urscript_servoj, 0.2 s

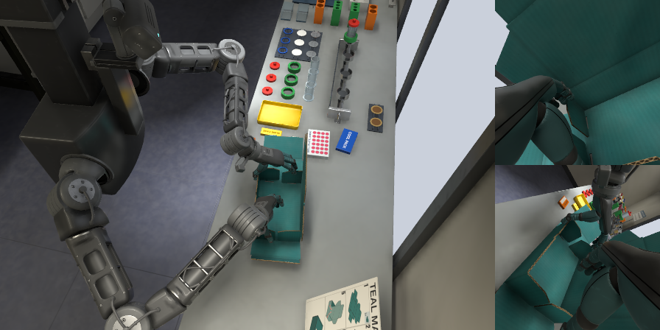R joints 49 51 -54 115 77 -60 -47, 508 -119 141, 38 1 -92, -2 100 0, 96, tips 15 -10 124, 21 102 125, 4 104 126, -12 104 122. L joints 69 38 -91 119 25 -90 97, 499 92 80, 11 2 -99, -97 -22 -11, 96, tips 16 19 118, 21 -114 119, 5 -116 120, -13 -116 116. Torso joints 306. Base. Camera 530 -656 1178, -10 58 -81, 99 13 -2
servoj([0.8600, 0.8980, -0.9462, 2.0053, 1.3438, -1.0441, -0.8121]) # right
rq_move(0) # right
set_thumb([0.015, -0.010, 0.124]) # right
set_index([0.021, 0.102, 0.125]) # right
set_middle([0.004, 0.104, 0.126]) # right
set_ring([-0.012, 0.104, 0.122]) # right
servoj([1.1997, 0.6574, -1.5937, 2.0750, 0.4346, -1.5697, 1.6933]) # left
rq_move(0) # left
set_thumb([0.016, 0.019, 0.118]) # left
set_index([0.021, -0.114, 0.119]) # left
set_middle([0.005, -0.116, 0.120]) # left
set_ring([-0.013, -0.116, 0.116]) # left
set_torso([0.306])
set_base([0.000, 0.000, 0.0000])

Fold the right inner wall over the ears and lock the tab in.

servoj([0.8458, 0.9613, -0.8755, 1.8909, 1.6166, -1.1128, -0.9841]) # right
rq_move(58) # right
set_thumb([0.015, 0.005, 0.125]) # right
set_index([0.021, 0.089, 0.125]) # right
set_middle([0.004, 0.093, 0.126]) # right
set_ring([-0.012, 0.093, 0.122]) # right
servoj([1.1911, 0.6564, -1.5872, 2.0497, 0.4752, -1.5458, 1.6778]) # left
set_thumb([0.019, 0.018, 0.119]) # left
set_middle([0.005, -0.104, 0.124]) # left
